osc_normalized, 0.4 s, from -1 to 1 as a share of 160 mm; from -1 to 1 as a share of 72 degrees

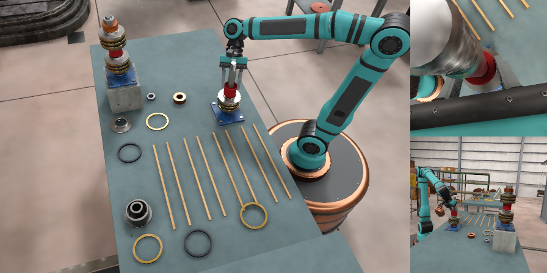R 447 -181 165, 23 55 -80, 92 -38 0, 53. Camera 890 746 1111, -22 -58 -79, -95 30 4

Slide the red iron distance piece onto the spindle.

[0.003, 0.002, -0.007, 0.000, 0.000, 0.000, -0.38]
